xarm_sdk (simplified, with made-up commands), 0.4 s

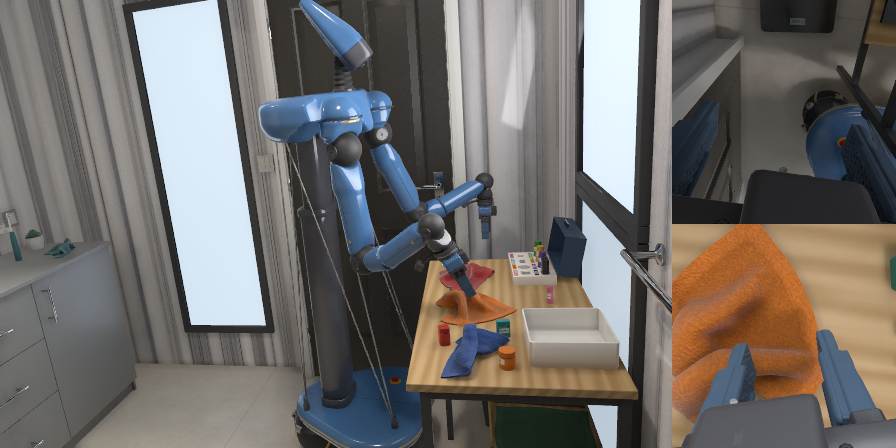R 457 -340 99, 40 16 -90, 36 -93 0, 48. L 458 449 36, 0 0 -100, 0 -100 0, 94. Base. Camera 625 -1838 712, -34 91 -25, 94 32 -11
right.set_servo_cartesian([456.9, -340.4, 98.9, -179.7, -25.3, 21.0])
right.set_gripper_position(434)
left.set_servo_cartesian([458.1, 449.0, 36.0, 180.0, 0.0, 0.0])
left.set_gripper_position(850)
base.move(0.0, 0.0, 0.0)

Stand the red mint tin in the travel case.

right.set_servo_cartesian([427.1, -435.2, 93.0, -180.0, -24.7, 21.1])
left.set_servo_cartesian([458.2, 449.1, 36.0, 180.0, 0.0, 0.0])
